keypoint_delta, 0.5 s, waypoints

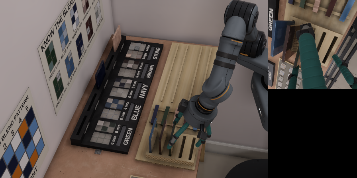R 93 1228 993, -36 93 10, 67 18 72, 117. Base. Camera 1309, -4 70 71, 100 6 0

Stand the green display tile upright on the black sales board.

R508457531504501504496499495 B500500500
